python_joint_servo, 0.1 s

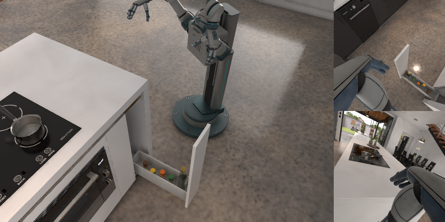R joints 152 34 74 86 81 79 -140, 543 -41 1162, 32 32 -89, 95 -6 32, 93, tips 15 -10 122, 21 103 119, 4 105 123, -13 105 119, -28 101 98. L joints 143 -12 -101 61 104 -138 89, 411 444 1169, 33 -33 -89, 9 -92 38, 93, tips 15 10 122, 23 -103 119, 6 -105 123, -9 -31 78, -18 -33 71. Torso joints 565. Camera 1124 1374 2006, -32 -59 -74, -88 48 1
right.servo_j([2.658, 0.594, 1.285, 1.497, 1.421, 1.376, -2.447])
right.gripper.move(0.093)
right.move_thumb(0.015, -0.010, 0.122)
right.move_index(0.021, 0.103, 0.119)
right.move_middle(0.004, 0.105, 0.123)
right.move_ring(-0.013, 0.105, 0.119)
right.move_little(-0.028, 0.101, 0.098)
left.servo_j([2.490, -0.211, -1.760, 1.072, 1.816, -2.407, 1.552])
left.gripper.move(0.093)
left.move_thumb(0.015, 0.010, 0.122)
left.move_index(0.023, -0.103, 0.119)
left.move_middle(0.006, -0.105, 0.123)
left.move_ring(-0.009, -0.031, 0.078)
left.move_little(-0.018, -0.033, 0.071)
torso.move(0.565)

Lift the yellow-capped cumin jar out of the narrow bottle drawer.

right.servo_j([2.658, 0.593, 1.285, 1.498, 1.421, 1.376, -2.446])
left.servo_j([2.486, -0.156, -1.648, 1.092, 1.712, -2.290, 1.351])
left.move_middle(0.005, -0.105, 0.123)
left.move_ring(-0.009, -0.031, 0.079)
